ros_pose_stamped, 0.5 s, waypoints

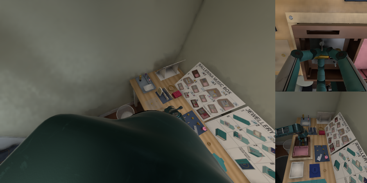R 370 -106 814, 0 0 -100, -92 -38 0, 9, tips 0 -8 148, 6 3 152, -20 12 152. Base. Camera 88 30 1607, 43 22 -88, 45 -89 0
pose: {position: {x: 0.3700, y: -0.1059, z: 0.8137}, orientation: {x: 0.831, y: -0.557, z: 0.000, w: 0.000}}
gripper: {position: 0.0089}
thumb: {thumb_x: 0.0000, thumb_y: -0.0080, thumb_z: 0.1484}
index: {index_x: 0.0060, index_y: 0.0035, index_z: 0.1515}
middle: {middle_x: -0.0202, middle_y: 0.0117, middle_z: 0.1524}
base: {forward: 0.0000, left: 0.0000, turn_left: 0.000}

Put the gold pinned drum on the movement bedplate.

pose: {position: {x: 0.3700, y: -0.1060, z: 0.8103}, orientation: {x: 0.828, y: -0.560, z: 0.002, w: -0.001}}
gripper: {position: 0.0202}
thumb: {thumb_x: 0.0000, thumb_y: -0.0180, thumb_z: 0.1534}
index: {index_x: 0.0100, index_y: 0.0055, index_z: 0.1515}
middle: {middle_x: -0.0242, middle_y: 0.0137, middle_z: 0.1514}
